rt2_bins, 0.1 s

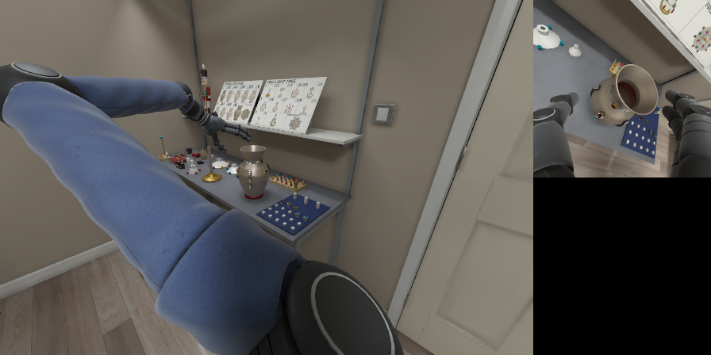R 537 -994 1052, -45 -60 -66, -87 13 47, 143, tips 0 -84 177, 15 82 178, -15 82 178. Base. Head -72 22. Camera 85 -94 1284, 28 -88 -39, -95 -31 0

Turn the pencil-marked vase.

0 124 123 130 144 120 137 16 128 128 128 128 128 128 128 128 128 128 128 128 128 128
